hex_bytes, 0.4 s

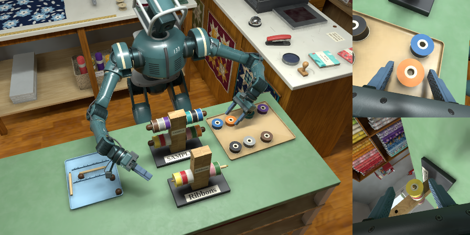R -118 1091 705, 81 39 -43, -16 87 47, 69. L 274 1176 1104, -57 76 -31, -47 0 88, 69. Base. Camera 1219, 0 73 69, 100 1 0

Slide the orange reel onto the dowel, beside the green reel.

8008008008008008005FC7AE8038778147F87FC8D1800800800
